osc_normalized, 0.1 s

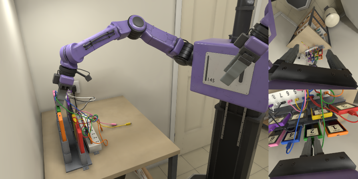R 673 -434 998, 37 -11 -92, 29 96 0, 11. L 345 100 1158, 17 -48 -86, 94 34 0, 94. Base. Camera 926 333 1343, -61 -70 -37, -74 67 -3

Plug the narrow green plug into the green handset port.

[0.000, 0.000, 0.000, 0.000, 0.000, 0.000, 1.00, 0.000, 0.000, 0.000, 0.000, 0.000, 0.000, -1.00, 0.000, 0.000, 0.000]
